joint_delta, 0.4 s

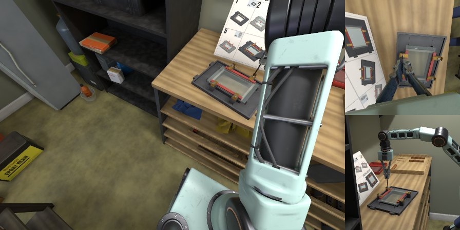R joints -33 41 -44 63 28 85 76, 608 96 1022, 0 0 -100, -99 -13 0, 4. Torso joints 271. Base. Head 30 58. Camera -21 170 1393, 46 27 -85, 51 -86 0

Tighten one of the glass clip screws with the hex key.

R458529402501568521959496 T499 B500500500
